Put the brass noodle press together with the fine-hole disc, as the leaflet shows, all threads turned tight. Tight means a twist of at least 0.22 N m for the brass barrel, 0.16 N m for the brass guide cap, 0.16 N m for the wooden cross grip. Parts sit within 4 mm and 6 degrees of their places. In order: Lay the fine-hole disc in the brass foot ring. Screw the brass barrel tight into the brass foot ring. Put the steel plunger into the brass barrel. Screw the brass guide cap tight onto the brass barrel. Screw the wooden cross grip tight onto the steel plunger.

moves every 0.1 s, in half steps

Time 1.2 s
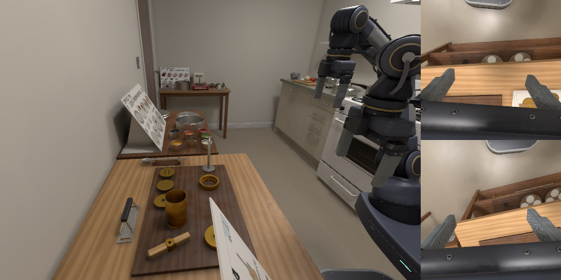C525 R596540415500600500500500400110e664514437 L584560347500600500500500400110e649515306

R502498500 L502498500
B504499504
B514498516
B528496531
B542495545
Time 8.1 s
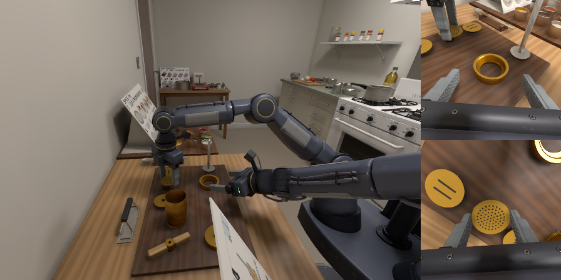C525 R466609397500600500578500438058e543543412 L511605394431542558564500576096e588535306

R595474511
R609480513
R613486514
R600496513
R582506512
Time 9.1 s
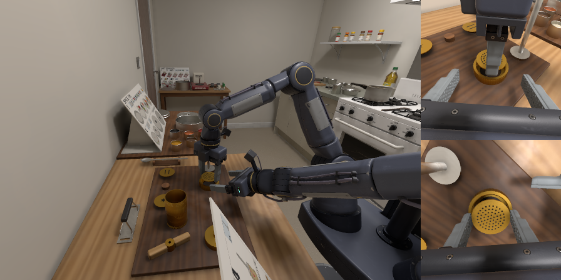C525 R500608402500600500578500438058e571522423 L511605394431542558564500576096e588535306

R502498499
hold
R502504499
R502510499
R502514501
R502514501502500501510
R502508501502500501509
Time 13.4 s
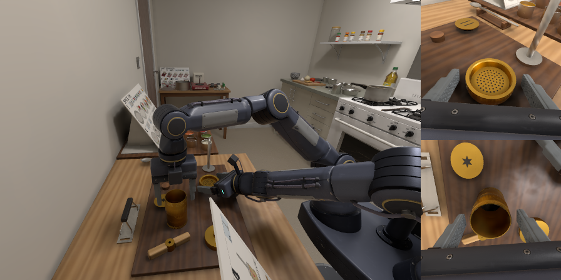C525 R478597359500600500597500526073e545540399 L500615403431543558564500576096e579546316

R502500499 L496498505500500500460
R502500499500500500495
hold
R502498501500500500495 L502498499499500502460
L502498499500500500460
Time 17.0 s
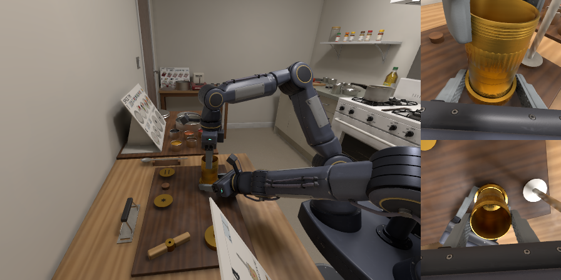C525 R500593402500600500508500600060e573523430 L499614404431543558564500576074e579546317

R502508499
R502504499
hold
R502500499500498500500
hold
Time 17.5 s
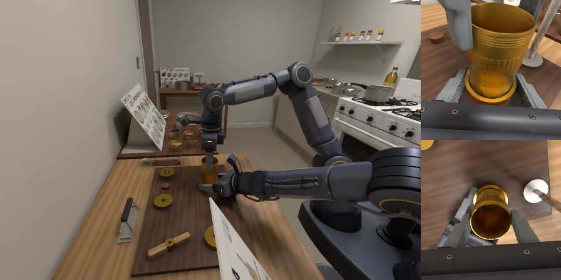C525 R500595403500600500508500600060e573523430 L499614404431542559564500576074e579546316

hold
R502500499500524500500
R502500499500552500500
R502502499500578500500
R502502499500594500500
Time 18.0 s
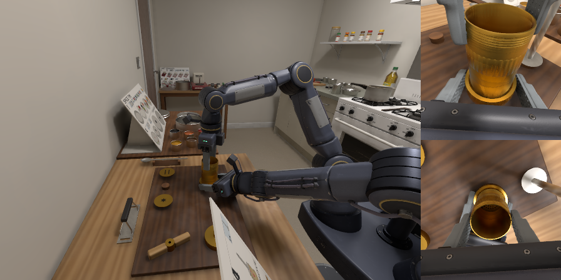C525 R500595403500600500539500592060e573523429 L499614404431542559564500576074e578546316

R502502499500606500500
R502502499500608500500
R502502499500612500500
R502502499500610500500
R502502499500612500500
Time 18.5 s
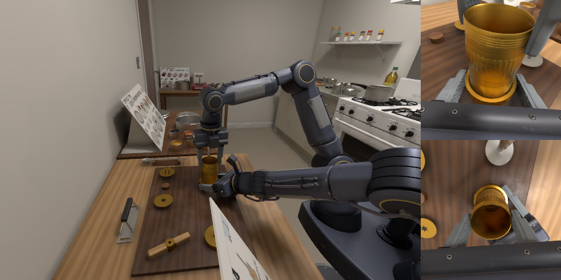C525 R501595403500600500598500518060e574521427 L499614404431542559564500576074e578546316

R502502499500608500500
R501502498500610500500
R501502498500612500500
R501502498502612501500
R502502499502610501500
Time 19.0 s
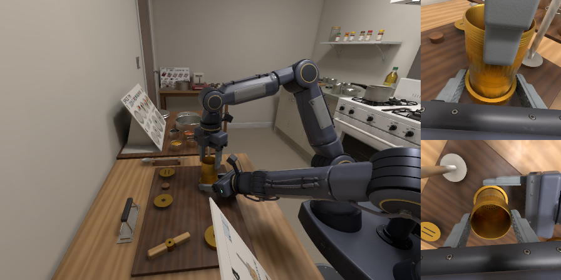C525 R501595403501600500576500435060e574520424 L499614404431542559564499576074e578546316

R501502498499610502500
R501502498499610502500
R501502498502612501500
R501502498502610501500
R502502499502610501500
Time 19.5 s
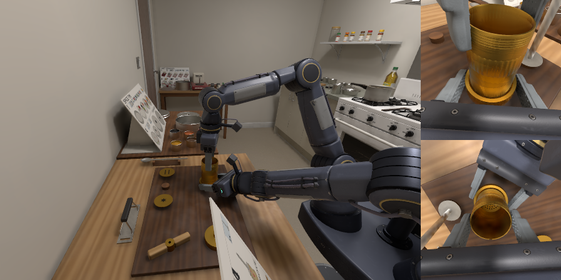C525 R501595402501600500486500401060e575519421 L499614404431542559564499576074e579546316

R502502501501610502500
R502502501502608501500
R502502501500610500500
R502502499500612500500e497502495
R502502499500610500500
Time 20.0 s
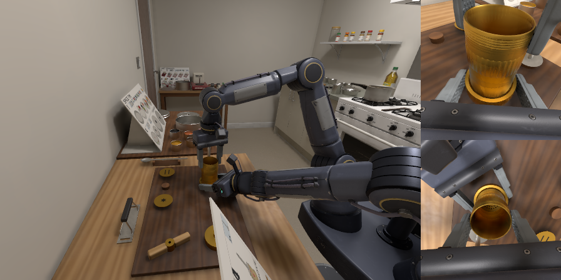C525 R501595402500600500409500458060e575519419 L499614404431543558564500576074e579546317

R502502501500610500500
R502502501502610501500
R502502501502606501500
R502502499500600500500
R502502499500580500500
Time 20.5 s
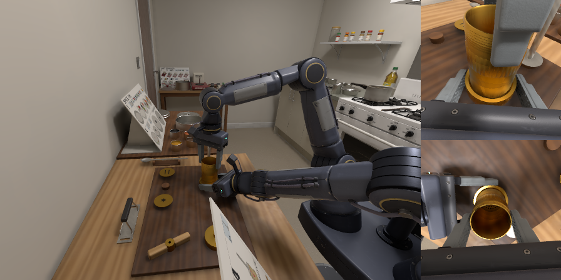C525 R500595402500600500415500552060e576518416 L499614404431543558564500576074e579546317

R502504499500560500510
R502504499500534500508
hold
hold
hold
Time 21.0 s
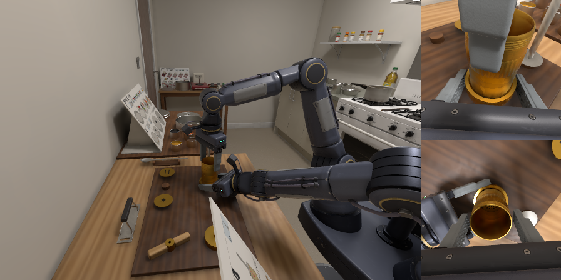C525 R500596403500600500439500579068e576518415 L499614404431543558564500576074e579546317

hold
R502496499500496500500
R502496499500476500500
R502498499500450500500
R502498499500424500500
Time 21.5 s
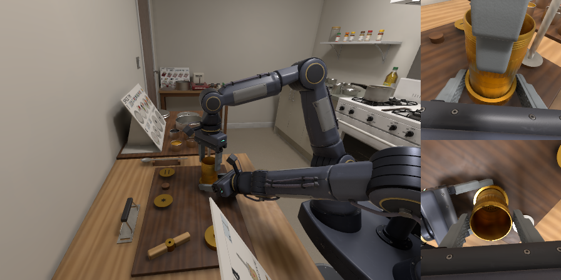C525 R500596402500600500426500567068e575518416 L499614404431543558564500576074e579546317

R502498501500406500500
R502498499500396500500
R504498499500392500500
R504498499500390500500
R502498501500390500500
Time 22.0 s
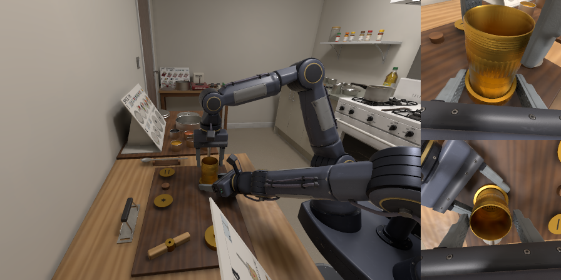C525 R501596403500600500402500481068e575519419 L499614404431543558564500576074e579546317

R502496501500390500500
R502496499500390500500
R502498499500390500500
R502498499500390500500
R502498499500390500500
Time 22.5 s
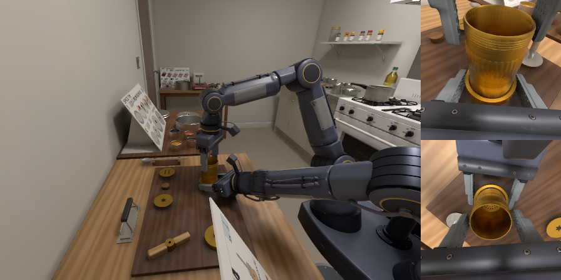C525 R500596403500600500463500407068e575519421 L499614404431543558564500576074e579546317

R502498499500390500500
R502498499500390500500
R502498499500390500500
R502498499500392500500
R502498499500392500500
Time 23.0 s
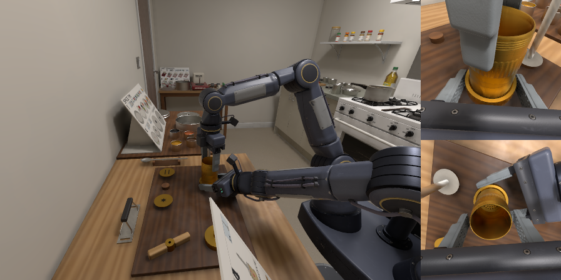C525 R500596402500600500558500419068e575520423 L499614404431543558564500576074e579546317

R502496499500390500500
R502496499500392500500e494508515
R502498499500392500500
R502498501500390500500
R502498499500390500500
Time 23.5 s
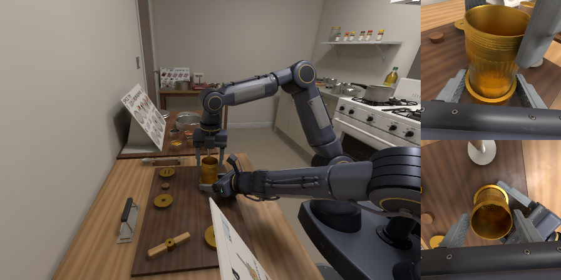C525 R500595403500600500600500505068e574522427 L499614404431543558564500576074e579546317

R502498499500390500500
R502498499500390500500
R502498499500392500500
R502498499500394500500
R502498499499400502495
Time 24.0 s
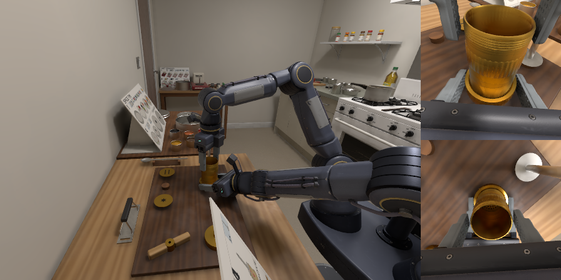C525 R500595402501600500558499581068e573523429 L499614404431543558564500576074e579546317

R502498501499420502500
R504498501500440500500
R502498499500468500500
hold
R502498499500500500495
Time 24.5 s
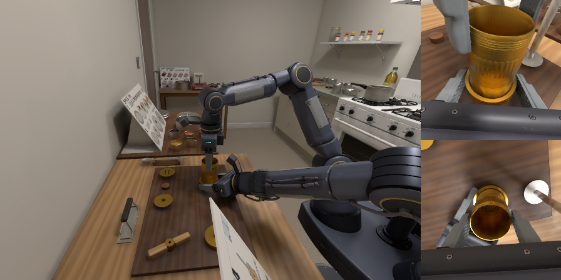C525 R500595403500600500507500600063e573523430 L499614404431543558564500576074e579546317

hold
R504498499500500500495
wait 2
R502498499500524500500
R502498499500552500500
R502498499500578500500
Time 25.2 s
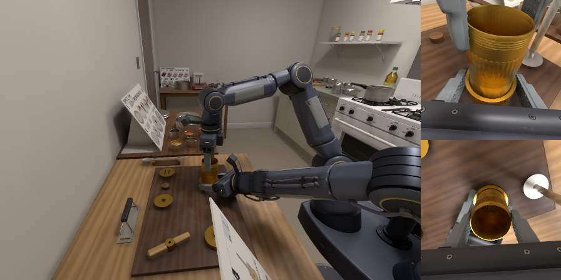C525 R500595403500600500525500597060e573523429 L499614404431543558564500576074e579546317

R502498499500594500500
R502498499500604500500
R502498499500606500500
R503498497500608500500
R503498497502610501500
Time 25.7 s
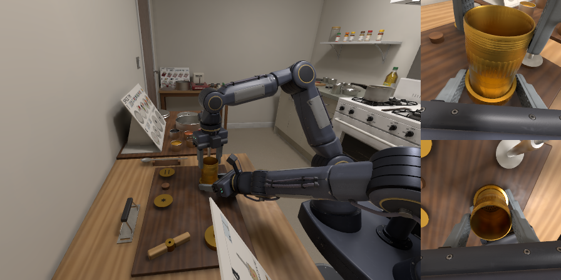C525 R500595403500600500593500538060e574522427 L499614404431543558564500576074e579546317

R503498497500608500500
R502498499500610500500
R502498499500610500500
R501498498500610500500
R501498498500608500500
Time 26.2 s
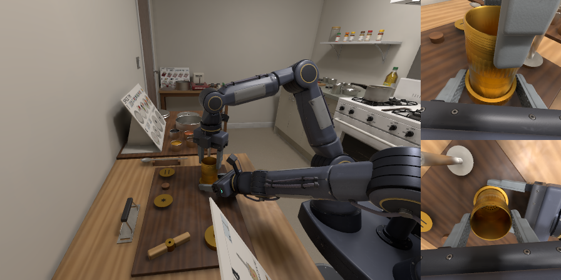C525 R501596403500600500581500442060e574521424 L499614404431543558564499576074e579546317

R501498498500608500500
R501498498500608500500
R501498498500608500500
R501498498502612501500e499498498 L502498499
R501498498501610502500
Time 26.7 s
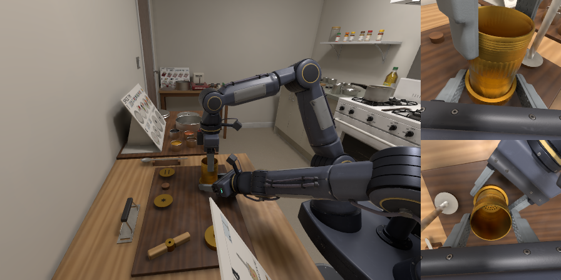C525 R501596402501600500496500400060e575520422 L499614404431543558564499576074e579546317

R500498500499610502500
R500498500500610500500
R500498500502610501500
R502498501502610501500
R502498501502608501500
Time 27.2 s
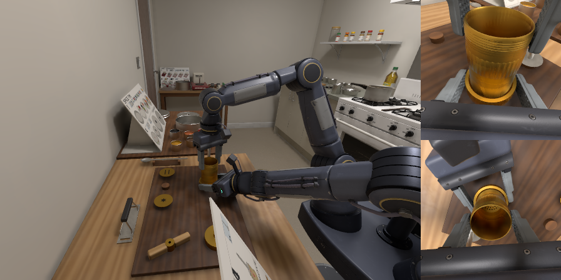C525 R501596402500600500419500441060e575519420 L499614404431543558564499576074e579546317

R502498501502610501500
R502498501502610501500
R502498501500608500500
R502498501500606500500
R504498501500600500500
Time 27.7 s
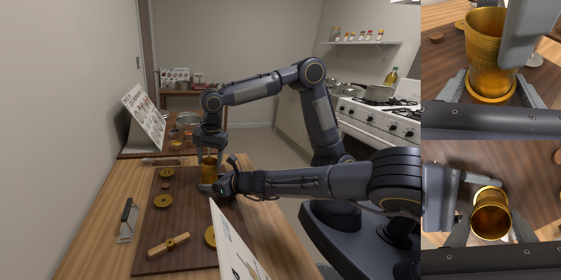C525 R500596402500600500410500544060e575518417 L499614404431543558564500576074e579546317

R504498501502580501500
R504498501501560498510
R504498501501532498508
hold
R502498499
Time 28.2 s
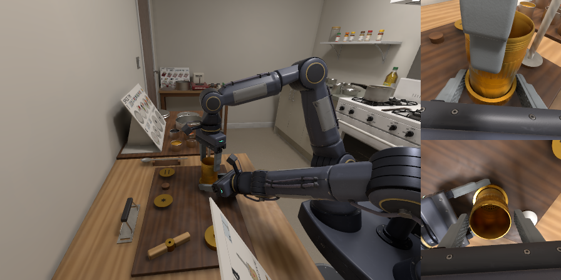C525 R500596403500600500439500579070e576518415 L499614404431543559564500576074e579546317

R503498497500496500500
R503498497500476500500
R502498499500450500500
R502498501500424500500
R502498499499406502500
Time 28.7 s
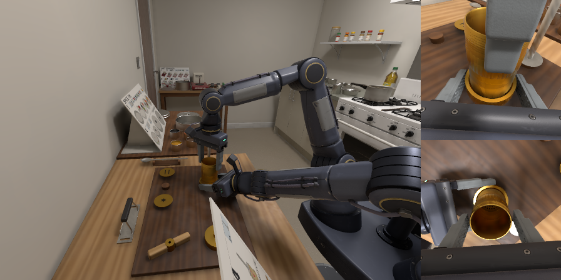C525 R500596403501600500417500555068e575518416 L499614404431543558564500576074e579546317

R502498499499394502500
R502498499500394500500
R502498499500390500500
R502498499500390500500
R502498499500392500500
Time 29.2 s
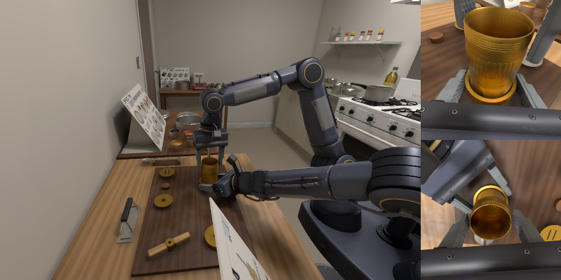C525 R500596402500600500404500471068e575518419 L499614404431543558564500576074e579546317

R502498499500390500500
R502498499500390500500
R502498499500392500500
R502498501500392500500
R502498501500390500500
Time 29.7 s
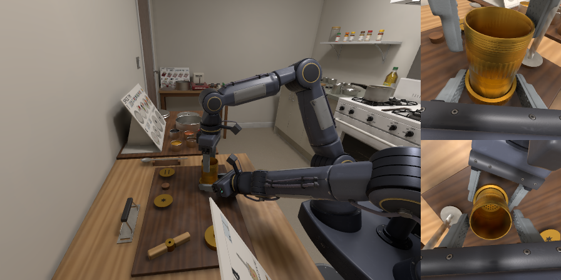C525 R500596403500600500473500404068e575519421 L499614404431543558564500576074e579546317

R502498499500392500500
R502498499500390500500
R502498499500390500500e496508515
R502498499500390500500
R502498499500392500500
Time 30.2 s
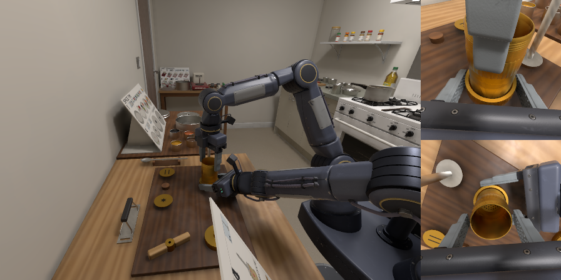C525 R500596403500600500573500432068e574521425 L499614404431543558565500576074e579546317

R502498499500390500500
R502498499500390500500
R502498499500390500500
R502498499500392500500
R502498499500390500500
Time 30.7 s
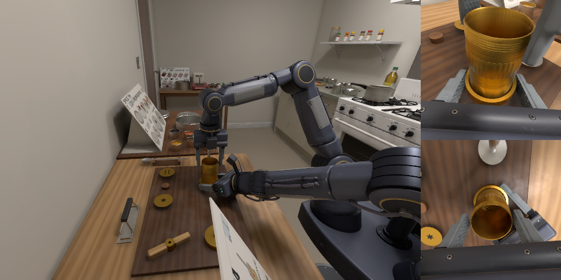C525 R500596403501600500597499525068e573522427 L499614404431543558564500576074e579546317

R502498499499390502500
R502498499499392502500
R502498499500394500500
R502498499500400500495
R502498499500420500500
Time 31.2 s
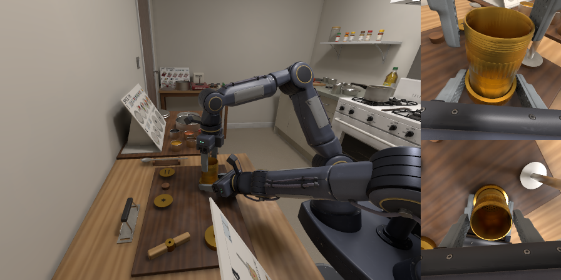C525 R500596403500600500542500591068e573523429 L499614404431543558564500576074e579546317

R504498499500444500500
R502498499500468500500
R502498499500488500495
hold
R502498499500500500495
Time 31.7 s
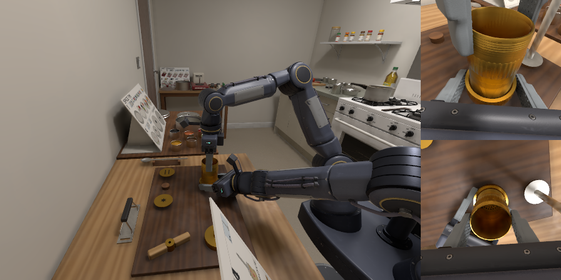C525 R500596403500600500507500600059e573523430 L499614404431543558564500576074e579546317

hold
hold
R502498499500526500500
R502498499500552500500
R502498499500576500500
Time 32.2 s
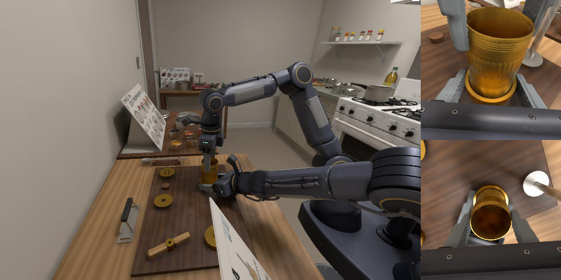C525 R500596403500600500531500595059e573523429 L499614404431543558564500576074e579546317

R502498499500592500500
R502498499502604501500
R502498499502608501500
R502498499500610500500
R502498499500608500500
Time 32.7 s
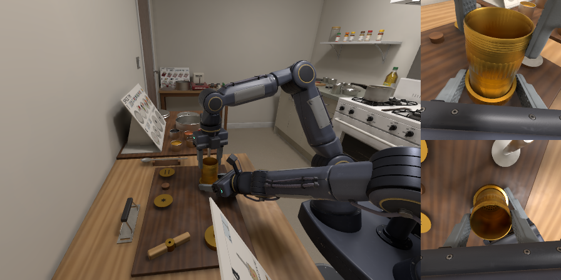C525 R500596403500600500595500530059e574522427 L499614404431543558564500576074e579546317

R502498499500608500500
R502498499500608500500
R502498499500608500500
R502498499500610500500e499500498
R502498499502608501500
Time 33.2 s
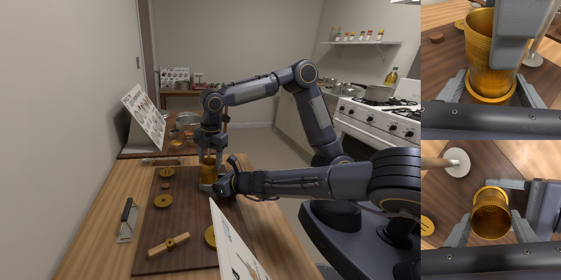C525 R501596403500600500583500445059e574521425 L499614404431543558564500576074e579546317

R502498499502610501500
R502498499500608500500
R502498501500608500500
R502498501502608501500
R502498501502608501500
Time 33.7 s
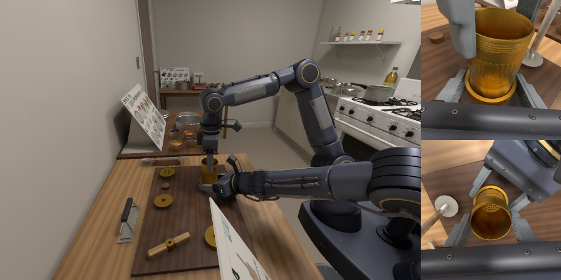C525 R501596402500600500489500401059e574520422 L499614404431543558564500576074e579546317

R502498501502610501500
R502498501502606501500
R502498501502608501500
R502498501502610501500
R502498501502610501500
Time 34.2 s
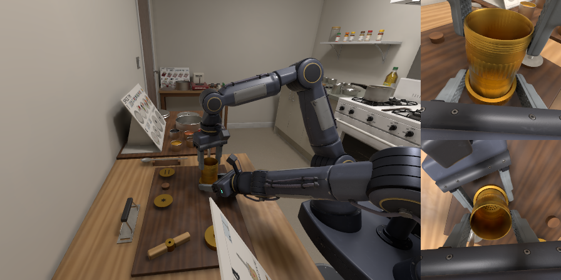C525 R500596402500600500411500455059e575519420 L499614404431543558564500576074e579546317

R502498501502608501500
R502498501500608500500
R502498501500606500500
R502498501500604500500
R502498499500600500500
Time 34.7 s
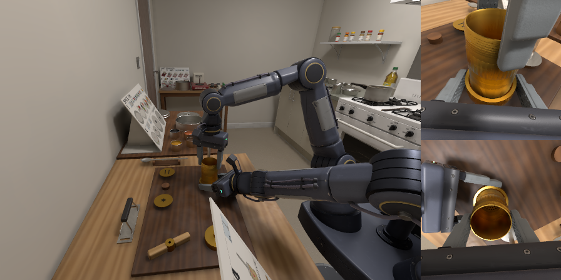C525 R500596403500600500407500538060e575518417 L499614404432543560566500575074e578547316

R502498499500584500500
R502500499500562500500
R502500499502542501500
R502498499501526498500
R502498499500514500500
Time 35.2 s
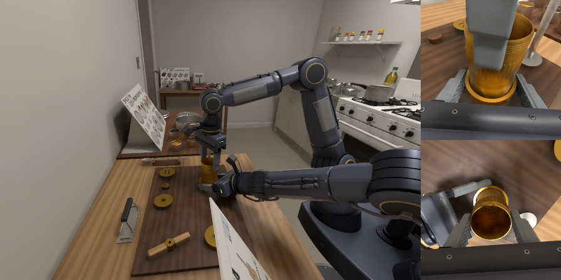C525 R500596403500600500437500578059e575518415 L499614404432543559566500575074e578547316

hold
hold
R502498499500504500516
hold
hold
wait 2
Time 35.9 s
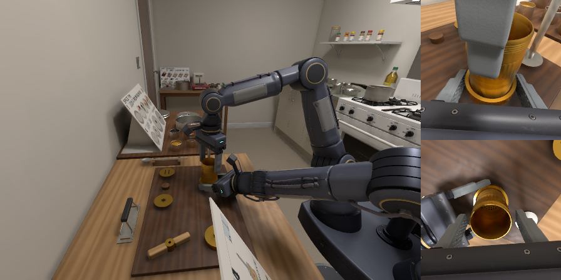C525 R500596403500600500439500579075e576518415 L499614404431543558564500576074e579546317

hold
R502494499
R504476499500498500500
R503454503500492500495
R501442519500462500500
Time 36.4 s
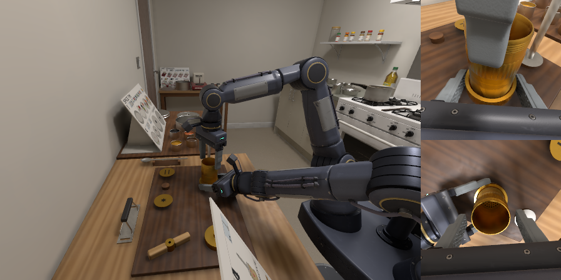C525 R501592403500600500437500578075e577517415 L499614404431543558564500577074e579546317

R499440537500430500500
R501444554500416500500
R500448563500414500495
R501456567500414500500
R502464565500416500495
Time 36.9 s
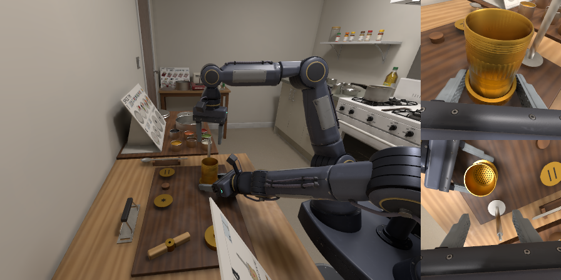C525 R500578417500600500402500517065e578517420 L499614404431543558564500576074e579546317

R500476556500422500500
R501490540500436500495
R501502523502450501500
R502508513502464501495
R503508505500480500500
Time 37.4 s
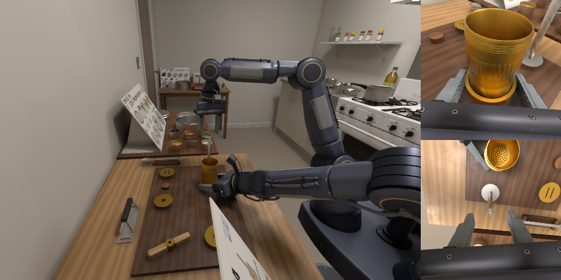C525 R500576427500600500407500464050e578518423 L499614404431543558564500576074e579546317

hold
hold
hold
R502512499500500500495
R502528501
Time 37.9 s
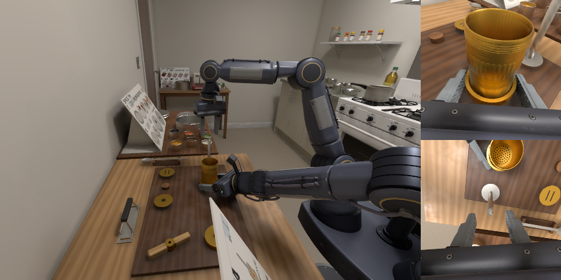C525 R499578427500600500408500461045e578518423 L499614404431543558564500576074e579546317

R504540501500500500495
R504540501
R504536499502502501495
R502528499
R502518499500500500495
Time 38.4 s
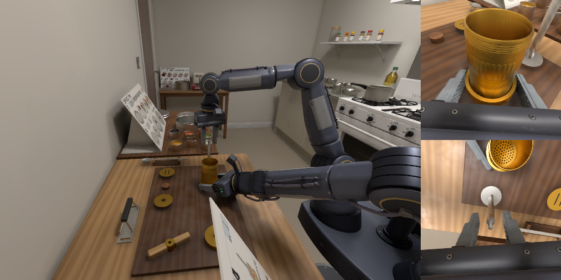C525 R500588428501600501408501462035e577519423 L499614404431543558564500576074e579546317

hold
R504500499499500502495
hold
R502498499500500500495
hold
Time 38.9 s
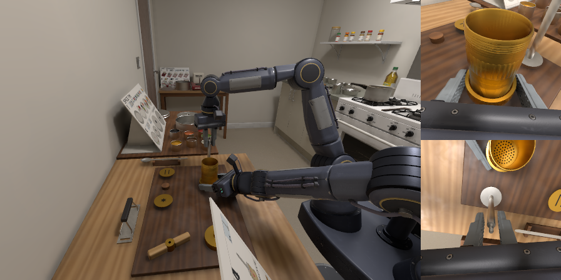C525 R500589428500600500408500462020e578519423 L499614404431543558564500576074e579546317

R502498501500500500495
hold
R502496499500500500495
hold
R502498499500500500497
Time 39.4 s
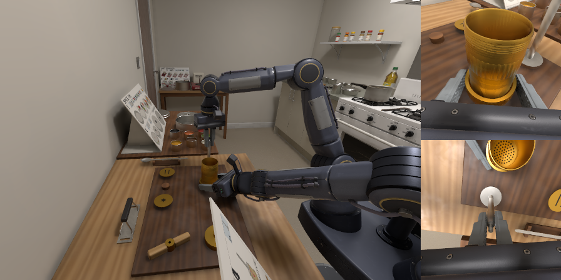C525 R500589428500600500408500462012e577519423 L499614404431543558564500576074e579546317

hold
R502498499500500500497
R502484499500498500497
R503460497500494500497
R502428494499486502497
R503398488501474502497
R503386474502456501497
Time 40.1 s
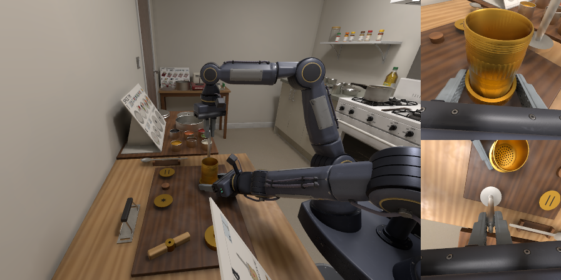C525 R500579427500600500411500455011e578518423 L499614404431543558564500576074e579546317

R502388457500438500504
R502408442500426500500
R506434431500416500500
R505466424500410500500
R504496428500408500500
